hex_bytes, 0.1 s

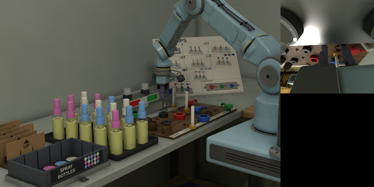R 87 448 1901, -1 100 0, 47 0 88, 30. Base. Camera 1298, 0 22 97, 100 2 0

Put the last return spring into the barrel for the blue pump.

7F680B880800800800966800800800
